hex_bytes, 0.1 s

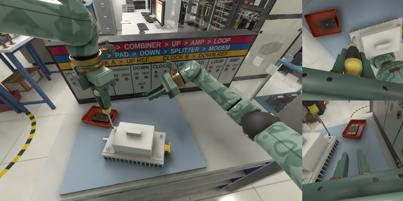R -5 365 408, -86 46 -19, -22 1 98, 20. L -150 269 275, 0 100 -1, 80 0 -61, 29. Base. Head -7 44. Camera 494, 0 70 72, 100 0 0

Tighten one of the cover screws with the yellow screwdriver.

800800800800800800D0580080080080180154BFFF800800800800800
